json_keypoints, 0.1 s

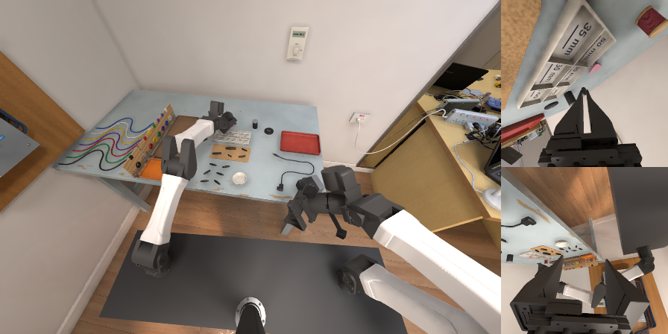R 234 -120 172, 25 70 -67, -85 49 19, 75. L 745 186 68, 75 -30 -59, 61 66 44, 7. Camera 26 5 716, 58 4 -82, 7 -100 0
{"right": {"points": [203.5, -203.7, 252.7, 274.0, -143.2, 163.1, 193.0, -97.0, 180.9]}, "left": {"points": [655.4, 221.9, 139.8, 753.3, 194.9, 74.4, 736.7, 177.0, 62.6]}}

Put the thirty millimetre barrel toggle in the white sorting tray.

{"left": {"points": [661.1, 222.6, 138.2, 757.7, 194.5, 71.9, 744.2, 179.7, 62.2]}}
